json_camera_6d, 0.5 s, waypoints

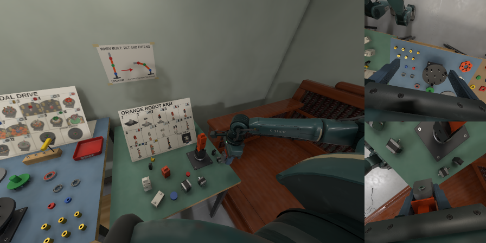R 213 174 580, 0 78 62, 6 -62 78, 37. L -456 195 146, 0 79 62, -93 23 -29, 110. Base. Head -22 38. Camera 622, 0 -79 -62
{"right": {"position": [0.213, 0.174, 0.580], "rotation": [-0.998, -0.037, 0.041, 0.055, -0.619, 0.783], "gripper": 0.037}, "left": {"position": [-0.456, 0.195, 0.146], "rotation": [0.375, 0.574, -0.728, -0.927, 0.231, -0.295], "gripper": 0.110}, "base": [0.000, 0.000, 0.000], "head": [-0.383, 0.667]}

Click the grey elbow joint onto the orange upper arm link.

{"right": {"position": [0.152, 0.080, 0.555], "rotation": [-0.765, -0.402, 0.504, 0.644, -0.472, 0.601], "gripper": 0.000}, "left": {"position": [-0.457, 0.195, 0.146], "rotation": [0.375, 0.574, -0.728, -0.927, 0.232, -0.294], "gripper": 0.110}, "base": [-0.001, 0.000, -0.001], "head": [-0.381, 0.667]}
